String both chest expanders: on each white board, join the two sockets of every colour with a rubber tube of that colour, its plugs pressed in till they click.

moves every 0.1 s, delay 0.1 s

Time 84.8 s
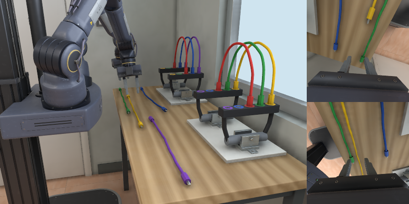C517 R473574523511596475599491509040e456458485 L453573608504598520409511461040e416448577

R486510492486495503500 L486511501514507511500e529506495
R489509493487495502500 L490510502515507510500e531509497
R493508494487495502500 L494509503515507510500
R496506495489495502500 L497506503513506509500
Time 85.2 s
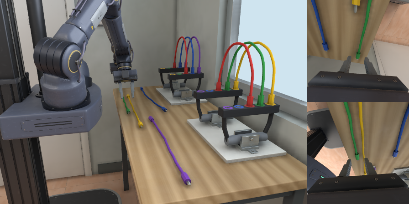C517 R468578520510590457598497518040e455465493 L448579609492591540404504472040e428450575

L499503502507504505500
R498501499498499500500
R499499499
hold
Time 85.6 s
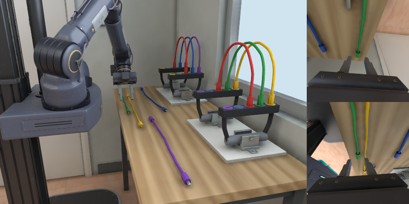C517 R467580519511586450598500521040e455470497 L448580610489587549403500477040e436453575

R501504495501500500484 L499503503501500500487
R502514485 L495513514
R503523478501499500500 L493521520
R503524482 L495524517
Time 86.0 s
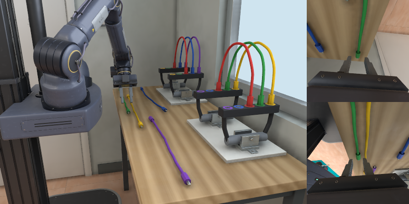C517 R468584515511587451598500522025e455470497 L447584614489586549403500477034e438455577

R502520489 L497520509
R501513494 L499513503
R499507498 L499505500
R499502499 L499501499500501500500
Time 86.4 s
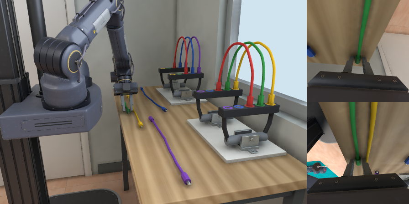C517 R469591511511587451598500522024e457473499 L446592617489586549403500477027e443463583

hold
hold
R499500499500500500476 L500499499500500500473
hold
hold
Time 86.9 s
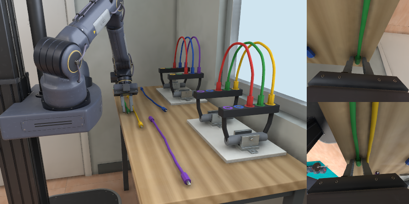C517 R469592511511587451598500522025e457474499 L446592617489586549402500478027e443463583

hold
hold
hold
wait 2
R500491499 L499492499
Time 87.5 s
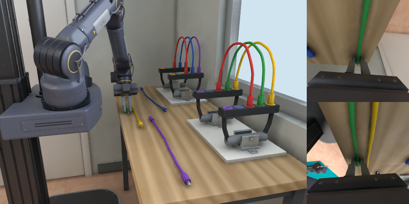C517 R469592511511587451598500522016e457474499 L446592617489586549402500478015e443463583

R500483499502501500500 L499483499499499499500
R500477500507503499500 L499476498495497496500
R501474500513505498500 L501473498490495493500e466474488
R503472502516506497500 L503472499487494491500e455476495
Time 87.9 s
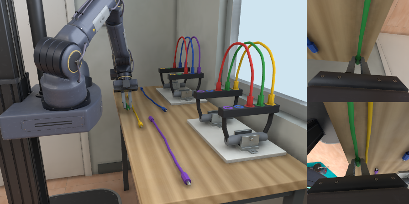C517 R469586511510589455598499520016e457469495 L446586617490588546403501476015e438458580

R504474503516506497500 L507474499487494490500e450484501
R508474505516506497500 L509474499486494490500e452489502
R511474506517507497500 L512474497485494490500
R515473507518507497500 L516473497485493489500
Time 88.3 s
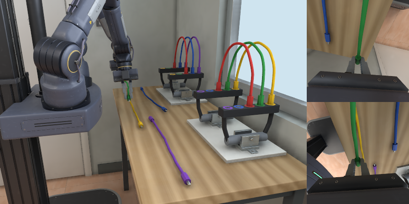C517 R471575513512596476599491510016e456455481 L448575617499596528406509466015e418450579

R517474509518507497500 L520473497484493489500
R519475511518507497500 L523475497485493489500
R522476512518507497500 L526476497485493489500
R525477513518507497500 L529477497485494489500
